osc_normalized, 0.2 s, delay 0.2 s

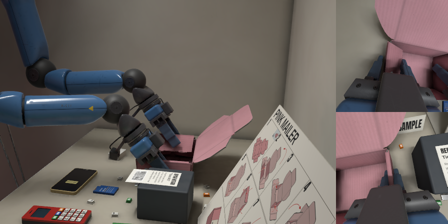R 613 -103 828, 65 -5 -76, -5 -100 2, 13. L 619 97 860, 61 -16 -77, -10 -99 13, 50. Base. Camera 663 -1057 1233, -6 97 -24, 100 7 3

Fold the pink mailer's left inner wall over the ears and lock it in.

[0.000, 0.000, 0.000, 0.000, 0.000, 0.000, 0.81, 0.002, 0.001, -0.009, 0.018, -0.014, 0.008, -0.07, 0.000, 0.000, 0.000]
